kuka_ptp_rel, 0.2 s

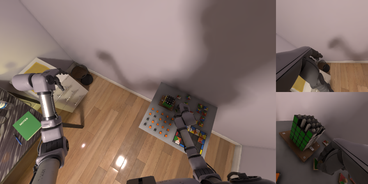R joints -17 11 85 -11 -34 35, 354 -382 31, 0 0 -100, 93 -37 0, 5, tips 15 35 124, 21 56 125, 5 54 125, -11 40 65, -27 38 59. L joints 25 25 93 25 -81 1, 592 425 338, 0 0 -100, -100 0 0, 96, tips 15 12 123, 26 -105 124, 5 -106 125, -16 -106 122, -40 -102 103. Torso joints 719. Base. Camera 215 -8 946, 36 -5 -93, -14 -99 0

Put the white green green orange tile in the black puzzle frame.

R: PTP_REL {A1 -4.69, A2 1.33, A3 6.61, A4 -2.53, A5 -3.90, A6 6.81}
R: GRIP(0.0)
R: SET_thumb({thumb_x 0.1, thumb_y -2.6, thumb_z 0.9})
R: SET_index({index_x 0.0, index_y 1.0, index_z 0.5})
R: SET_middle({middle_x 0.0, middle_y 1.4, middle_z 0.9})
R: SET_little({little_x 0.0, little_y 0.0, little_z -1.3})
L: PTP_REL {A1 -0.19, A2 0.07, A3 0.18, A4 0.06, A5 -0.03, A6 0.08}
